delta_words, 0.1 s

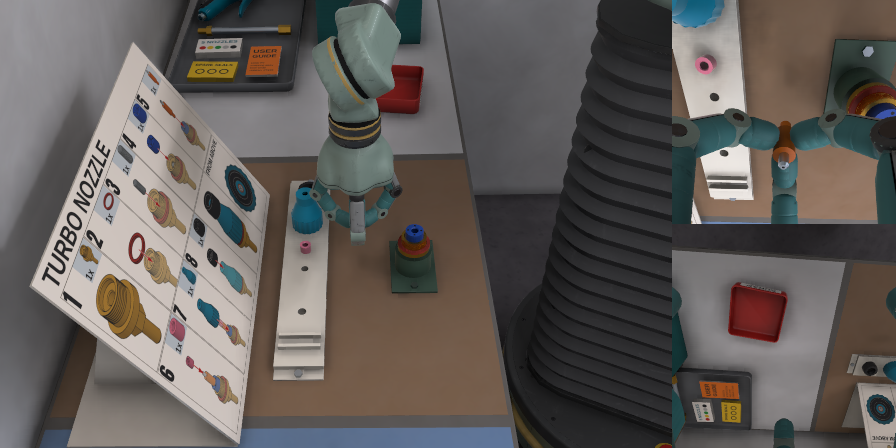R 143 470 1080, 0 100 0, -46 0 -89, 142, tips 0 -82 147, 71 41 147, -71 41 147. L 2 669 712, -1 100 0, 86 1 51, 10, tips 0 14 132, 11 -6 132, -11 -6 132. Base. Camera 1526, -3 68 73, 100 4 0

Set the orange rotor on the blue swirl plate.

R right 0 tipaway 0 L right 50 up 17 away 3 tipaway 0 close 10t500497498i496502498m505502497 B500500500
